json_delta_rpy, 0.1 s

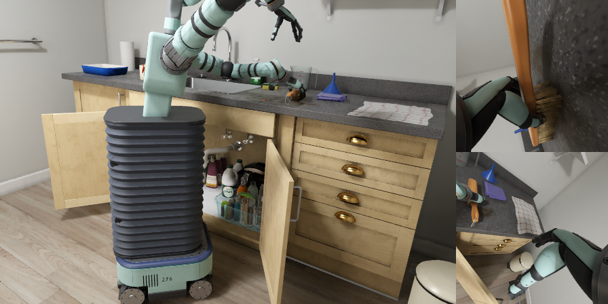R 465 -219 1096, 0 0 -100, 100 0 0, 81, tips 13 -10 103, 18 89 104, 3 90 105. L 687 119 836, 46 61 -64, -80 60 0, 31, tips 12 -17 104, 18 -60 105, 3 -61 105. Camera -30 -1475 1099, 21 92 -33, 98 -21 4

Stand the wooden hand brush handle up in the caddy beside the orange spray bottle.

{"left": {"position": {"x": 0.0, "y": -0.1, "z": 0.0}, "grip": 0.19}}
